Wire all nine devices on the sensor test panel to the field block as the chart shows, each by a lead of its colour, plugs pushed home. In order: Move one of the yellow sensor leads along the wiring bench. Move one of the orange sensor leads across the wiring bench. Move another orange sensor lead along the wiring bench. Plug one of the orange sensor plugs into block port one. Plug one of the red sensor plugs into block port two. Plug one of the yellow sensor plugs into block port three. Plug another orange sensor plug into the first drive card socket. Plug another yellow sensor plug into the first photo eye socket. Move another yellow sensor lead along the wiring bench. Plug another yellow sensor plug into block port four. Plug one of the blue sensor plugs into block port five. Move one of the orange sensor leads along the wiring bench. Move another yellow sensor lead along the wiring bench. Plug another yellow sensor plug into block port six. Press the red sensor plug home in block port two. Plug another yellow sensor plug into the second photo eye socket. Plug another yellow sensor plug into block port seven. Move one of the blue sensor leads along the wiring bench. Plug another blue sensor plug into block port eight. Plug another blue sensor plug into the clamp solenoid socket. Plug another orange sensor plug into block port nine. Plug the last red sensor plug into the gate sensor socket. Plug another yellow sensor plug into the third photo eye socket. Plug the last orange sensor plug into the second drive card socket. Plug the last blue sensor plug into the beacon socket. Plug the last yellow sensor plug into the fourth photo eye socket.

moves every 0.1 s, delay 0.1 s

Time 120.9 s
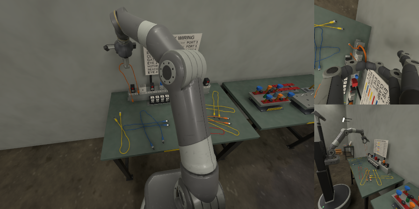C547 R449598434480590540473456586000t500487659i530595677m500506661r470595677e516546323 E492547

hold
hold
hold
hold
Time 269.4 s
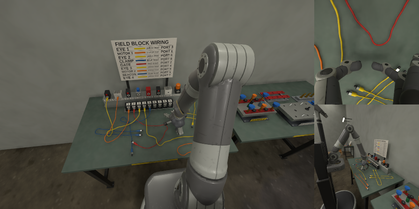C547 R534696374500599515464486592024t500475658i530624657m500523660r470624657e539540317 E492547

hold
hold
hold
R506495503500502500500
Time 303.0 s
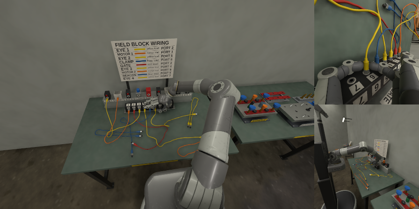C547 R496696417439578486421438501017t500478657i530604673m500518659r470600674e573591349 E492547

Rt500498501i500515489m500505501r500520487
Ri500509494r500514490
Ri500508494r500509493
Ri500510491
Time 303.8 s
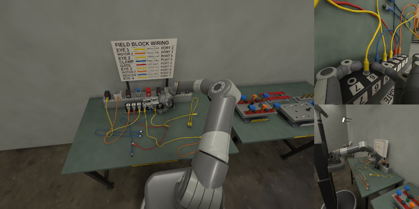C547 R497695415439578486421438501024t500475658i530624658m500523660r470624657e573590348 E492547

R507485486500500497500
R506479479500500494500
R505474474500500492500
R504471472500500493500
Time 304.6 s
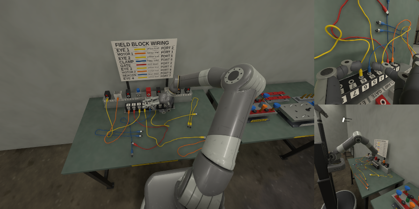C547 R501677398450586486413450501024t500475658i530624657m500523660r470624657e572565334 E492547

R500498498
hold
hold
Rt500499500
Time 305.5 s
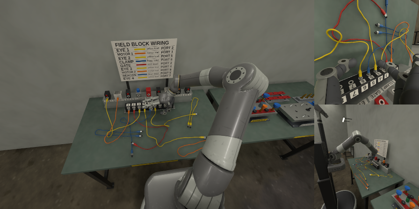C547 R501676397450585485414450501094t500442679i530624657m500559680r470624657e572563333 E492547

Rm500523497
Rt500488497
hold
R499499500500500499500t500503499m500496499
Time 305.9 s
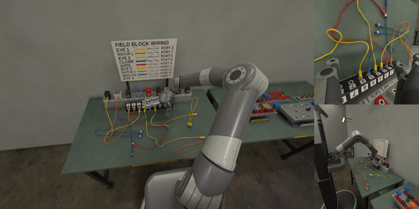C547 R501676397450585485414450501152t500409677i530624657m500589678r470624657e572563333 E492547

R494496500501499498500t500512500m500488500
R487493499502498496500m500488500
R473489498503495492500t500510499m500489500
R461486497504492488500t500508499m500489500
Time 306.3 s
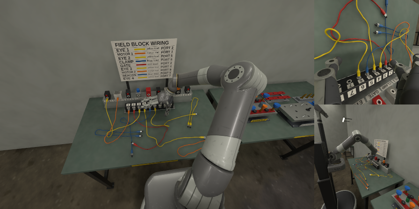C547 R497674396455588486411454498135t500419677i530624657m500577678r470624657e565559333 E492547

R452489497505491486500t500507499m500489499
R448494496507490485500t500506500m500489500
R449501497508489485500t500507500m500488500
R450509496509490486500t500508500m500487500
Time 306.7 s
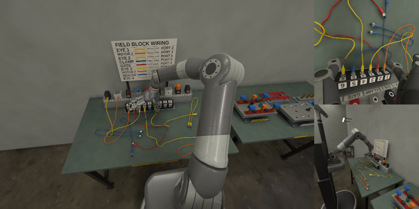C547 R476670395476596488405475481114t500427676i530624657m500564678r470624657e541555335 E492547

R455519497509491488500t500509500m500488500
R463525497508492491500t500509500m500488500
R474523498505494494500t500509500m500488500
R484516499504496496500t500509500m500488500
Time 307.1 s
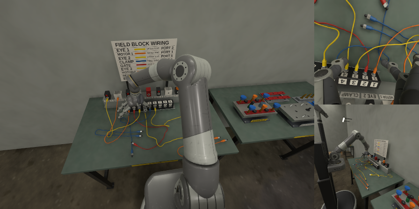C547 R460678394493600496406492468093t500435676i530624657m500551678r470624657e525558338 E492547

R493508499t500510500m500488500
R499502500501499500500t500510500m500488500
Rt500510500m500488500
Rt500511500m500488500
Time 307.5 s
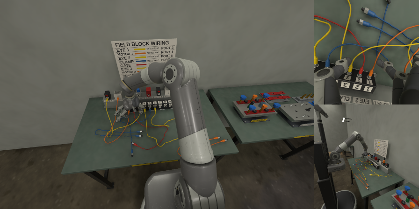C547 R455682394497600499407497464065t500446676i530624657m500535678r470624657e520560339 E492547

Rt500512500m500495500
Rt500512500m500495500
R500500500t500512500m500497500
Rt500513499m500497500
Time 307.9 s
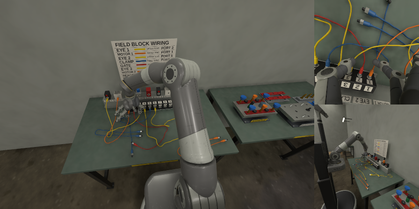C547 R455682394496600500407497464046t500458676i530624657m500527678r470624657e520560339 E492547

Rt500513499
Rt500504499m500494499r500499501
Rt500509497i500495504m500483494r500494505
Rt500501500i500501500m500498500r500501500
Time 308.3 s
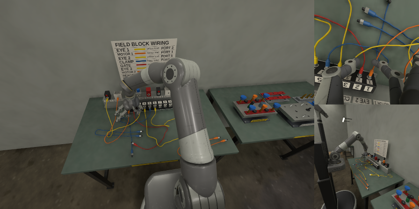C547 R455682394496600500407497464028t500470676i530624657m500521678r470624657e520560339 E492547

Rt500509498i500497503m500492497r500497502
R500501502t500499501i500503498m500507502r500503497
R499502506t500501501m500508502
R498504513
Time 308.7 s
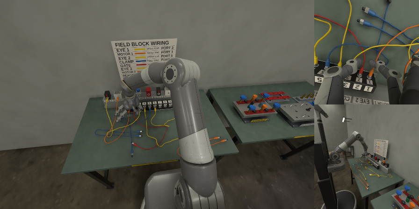C547 R455683395496600500407497464018t500475675i530623658m500516676r470622658e519561340 E492547

R498506520t500500501
R498508524
R497508525
R497508521
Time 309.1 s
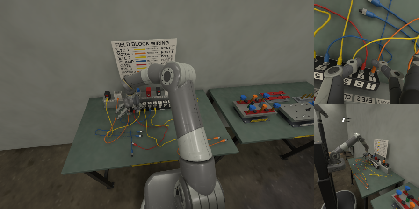C547 R454685404497600499407496464026t500474676i530624657m500523678r470624657e517568345 E492547

R498509516
R499509510r500501500
R499509506
R499509503
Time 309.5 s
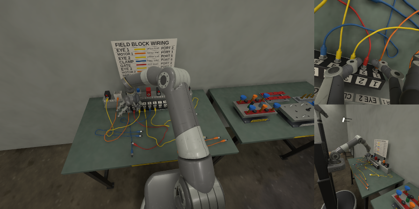C547 R453690410497600499407496464026t500474676i530624657m500523678r470626656e515574348 E492547

R499509502
R499507502
R500505502r500499501
R501503501r500498501
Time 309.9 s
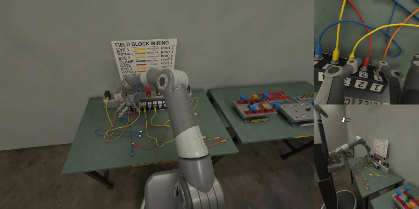C547 R453693411496600499407496464025t500475676i530624657m500523678r470626656e515576349 E492547

Rt500499500r500498502
hold
Rt500498500
Rt500499501
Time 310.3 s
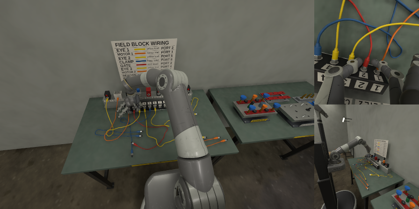C547 R453693412496600500407496464024t500476675i530624657m500523678r470625657e515576349 E492547

Rt500503500m500496500r500499500
hold
Rt500504500m500496500r500501499
Rt500504500m500496500r500503497
Rt500504500m500496500
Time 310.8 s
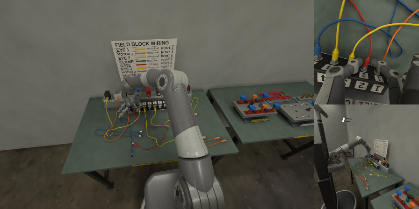C547 R453693412496600500407496464017t500479675i530624657m500519678r470621660e515576349 E492547

Rt500504500m500495500
Rt500501500m500501500
Rt500508497i500498501m500486495r500502499
Rt500517493i500495504m500473487r500498501
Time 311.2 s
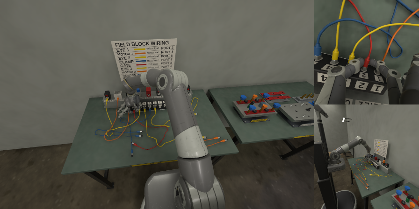C547 R453693412496600500407496464013t500481676i530624657m500518678r470621660e515576349 E492547

Rt500523489i500493506m500464481r500494505
Ri500492506r500492506
Ri500492506m500467482r500492506
R499500500i500492506r500492506
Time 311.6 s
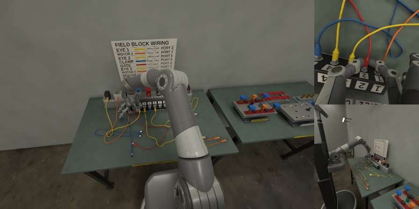C547 R453693412496600499407496464008t500483675i530616664m500514677r470615665e515576349 E492547

Ri500492505r500492505
Ri500492505r500492505
Ri500492505r500493504
R499500501i500492505r500493504
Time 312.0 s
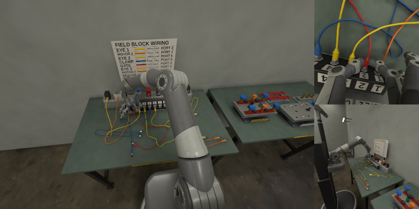C547 R453694412497600500407497464008t500483675i530606670m500514677r470606671e514576349 E492547

R499500503i500492504r500494503
R499500505
R499500506r500496502
R498500506i500496501r500496502
